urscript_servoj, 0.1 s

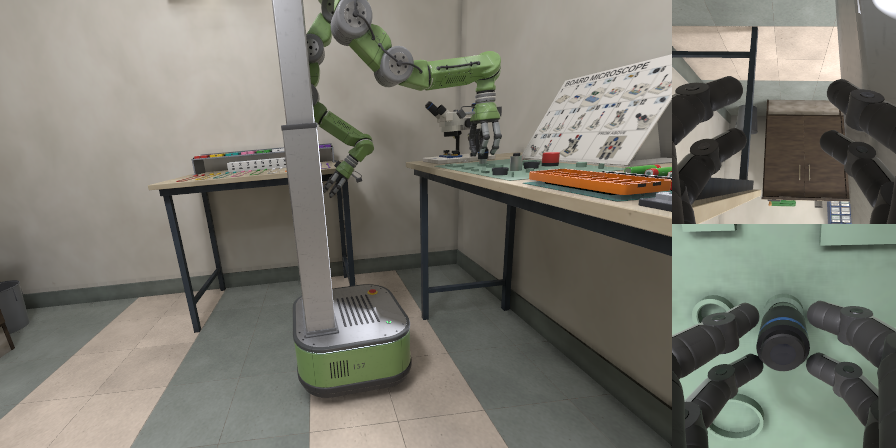R joints -3 -10 42 62 142 115 59, 479 -177 873, 0 0 -100, 7 100 0, 28, tips 18 -22 146, 18 22 147, -18 22 146, -18 -22 147. L joints -9 -40 16 77 143 117 -127, -12 205 732, -67 8 -74, -11 -99 0, 50, tips 18 33 147, 18 -33 147, -18 -33 147, -18 33 147. Torso joints 842. Base. Camera -150 -1167 943, 11 96 -26, 99 -14 -8
servoj([-0.0524, -0.1689, 0.7299, 1.0788, 2.4746, 2.0064, 1.0241]) # right
rq_move(198) # right
set_thumb([0.018, -0.022, 0.146]) # right
set_index([0.018, 0.022, 0.147]) # right
set_middle([-0.018, 0.022, 0.146]) # right
set_ring([-0.018, -0.022, 0.147]) # right
servoj([-0.1580, -0.7008, 0.2776, 1.3432, 2.4908, 2.0358, -2.2097]) # left
rq_move(154) # left
set_thumb([0.018, 0.033, 0.147]) # left
set_index([0.018, -0.033, 0.147]) # left
set_middle([-0.018, -0.033, 0.147]) # left
set_ring([-0.018, 0.033, 0.147]) # left
set_torso([0.842])
set_base([0.000, 0.000, 0.0000])

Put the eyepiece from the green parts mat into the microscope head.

rq_move(202) # right
set_thumb([0.018, -0.020, 0.146]) # right
set_index([0.018, 0.019, 0.147]) # right
set_middle([-0.018, 0.020, 0.146]) # right
set_ring([-0.018, -0.019, 0.147]) # right
rq_move(153) # left
set_base([0.000, 0.000, -0.0002])
